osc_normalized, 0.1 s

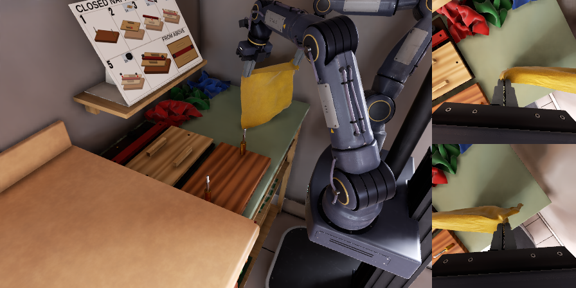R 361 -316 254, 24 1 -97, -55 -82 -14, 2. L 493 -124 253, 24 -11 -96, -57 -82 -5, 2. Base. Camera 161 797 680, 35 -71 -61, -89 -45 1

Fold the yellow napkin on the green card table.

[-0.026, -0.033, 0.046, -0.018, 0.006, 0.071, 0.99, -0.089, -0.010, 0.048, -0.001, 0.014, 0.078, 0.98, 0.000, 0.000, 0.000]
